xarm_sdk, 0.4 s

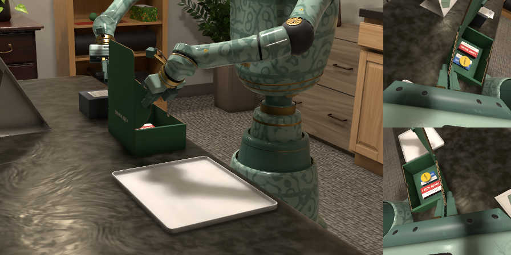R 571 -188 849, 20 68 -70, 96 -28 0, 2. L 578 145 851, 20 -68 -70, -96 -28 0, 2. Base. Camera 1227 1575 1294, -46 -83 -31, -88 48 3
right.set_servo_cartesian([571.5, -188.0, 848.8, 179.8, -45.2, 73.6])
right.set_gripper_position(17)
left.set_servo_cartesian([578.3, 145.5, 850.7, -179.8, -45.2, -73.9])
left.set_gripper_position(17)
base.move(0.0, 0.0, 0.0)

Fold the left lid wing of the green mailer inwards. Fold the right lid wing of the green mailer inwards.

right.set_servo_cartesian([554.2, -179.6, 848.0, 181.1, -44.5, 55.2])
right.set_gripper_position(0)
left.set_servo_cartesian([563.6, 138.8, 850.3, -179.9, -44.8, -55.7])
left.set_gripper_position(3)
base.move(0.2, 0.0, 0.0)
